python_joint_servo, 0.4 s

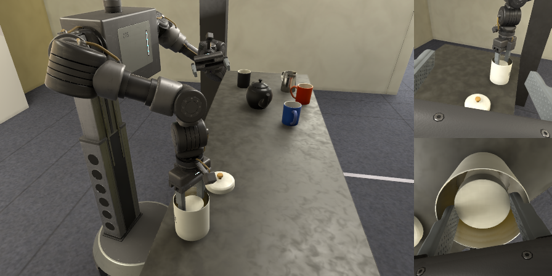R joints 104 49 -124 90 -67 10 -29, 536 -434 107, 0 0 -100, -35 -94 0, 62. L joints 43 30 -39 140 -42 -32 -110, 442 -5 334, 44 -90 -7, -89 -42 -17, 110. Torso joints 870. Camera 777 -965 651, -30 81 -51, 94 35 0
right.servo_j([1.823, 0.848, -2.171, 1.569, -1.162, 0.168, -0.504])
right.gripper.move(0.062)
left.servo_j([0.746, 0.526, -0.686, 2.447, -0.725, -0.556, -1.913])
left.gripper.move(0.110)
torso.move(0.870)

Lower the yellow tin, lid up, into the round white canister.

right.servo_j([1.811, 0.846, -2.171, 1.562, -1.153, 0.163, -0.507])
right.gripper.move(0.077)
